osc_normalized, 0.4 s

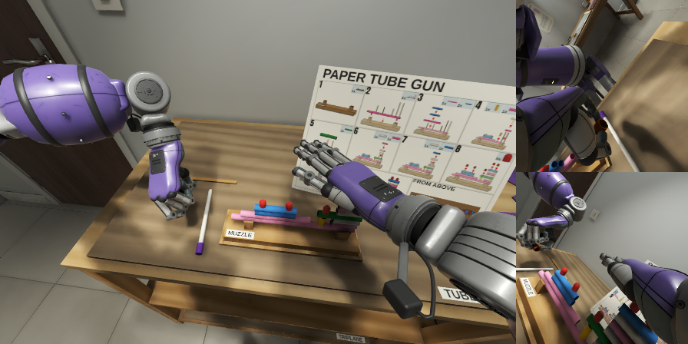R 422 40 133, 27 38 -88, 52 71 47, 30, tips 56 104 74, 27 143 97, 4 154 102, -18 145 98. L 328 284 73, 21 -32 -92, 93 36 8, 7, tips 17 -31 106, 18 -61 108, 7 -45 63, -10 -43 56. Base. Head 28 46. Camera 174 37 434, 61 33 -72, 47 -88 0

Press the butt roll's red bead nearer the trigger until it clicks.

[0.013, -0.074, -0.084, -0.009, -0.011, 0.282, 0.39, 0.000, 0.000, 0.000, 0.000, 0.000, 0.000, 0.000, 0.000, 0.000, 0.000, 0.000, 0.000, 0.000, 0.000, 0.000, 0.000, 0.000, 0.000, 1.00, 0.000, 0.000, 0.000, 0.000, 0.000, 0.000, 0.000, 0.000, 0.000, 0.000, 0.000, 0.000, 0.000, 0.000, 0.000, 0.000, 0.000]
